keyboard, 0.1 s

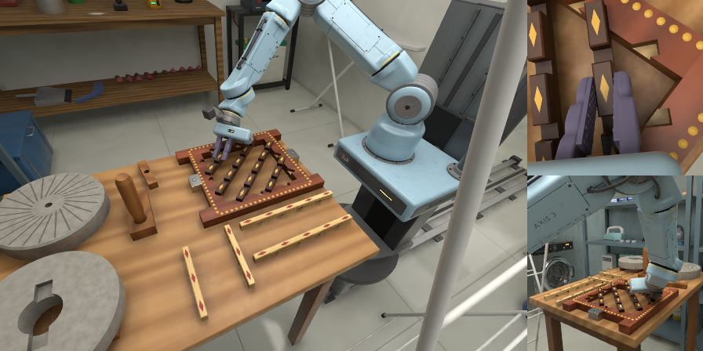R -101 458 567, -24 64 -73, -95 -1 31, 15. Base. Camera 492, 4 68 73, 100 -6 0

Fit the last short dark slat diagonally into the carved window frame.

> z15
